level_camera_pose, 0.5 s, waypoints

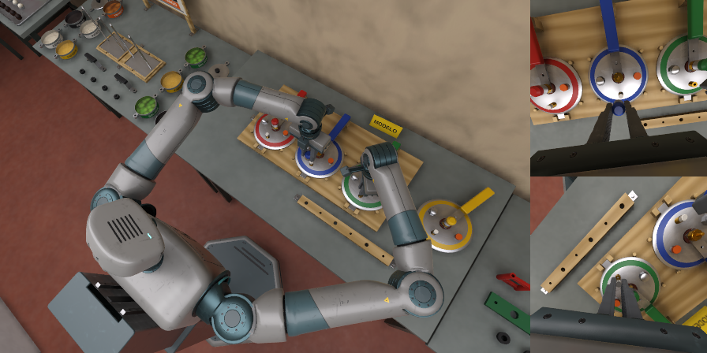R 214 1012 342, 0 100 -1, 2 1 100, 12. L 36 989 473, -1 100 -1, 78 0 -63, 28. Base. Camera 1961, -11 92 37, 99 12 0
R554753335500600499502501600012 L509747368499600499578500437028 B500500500

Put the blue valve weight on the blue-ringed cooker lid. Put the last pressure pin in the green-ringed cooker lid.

R553755335500600499502501600000 L520750379500600500578500437000
